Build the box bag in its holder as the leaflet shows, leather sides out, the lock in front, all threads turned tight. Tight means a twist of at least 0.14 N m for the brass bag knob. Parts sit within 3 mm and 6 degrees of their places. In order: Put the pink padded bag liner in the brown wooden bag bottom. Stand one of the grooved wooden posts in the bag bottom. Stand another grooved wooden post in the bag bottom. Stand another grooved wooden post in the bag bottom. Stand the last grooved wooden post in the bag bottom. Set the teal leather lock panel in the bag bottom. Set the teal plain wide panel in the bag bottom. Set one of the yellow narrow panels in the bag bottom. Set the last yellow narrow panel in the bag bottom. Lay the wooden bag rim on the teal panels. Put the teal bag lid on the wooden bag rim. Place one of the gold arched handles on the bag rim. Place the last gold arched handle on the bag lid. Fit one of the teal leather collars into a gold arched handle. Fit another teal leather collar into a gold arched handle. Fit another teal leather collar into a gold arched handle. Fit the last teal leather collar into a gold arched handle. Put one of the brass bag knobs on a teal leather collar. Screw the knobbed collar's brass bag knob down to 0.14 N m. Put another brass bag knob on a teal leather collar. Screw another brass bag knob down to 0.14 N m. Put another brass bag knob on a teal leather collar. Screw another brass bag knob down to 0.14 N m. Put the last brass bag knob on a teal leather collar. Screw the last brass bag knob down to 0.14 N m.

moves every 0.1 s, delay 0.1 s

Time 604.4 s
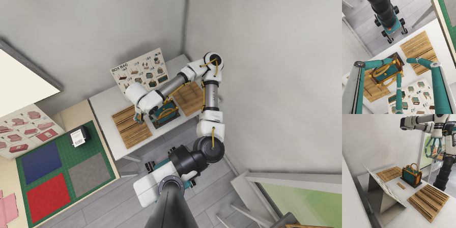C569 R469706322499600500414500551050t500469700i527516700m473516699e550642364

hold
hold
hold
hold
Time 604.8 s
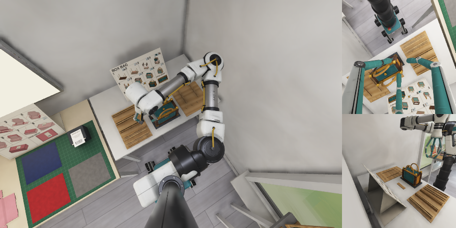C569 R469706322499600500414500551050t500469700i527516700m473516699e550642364

done
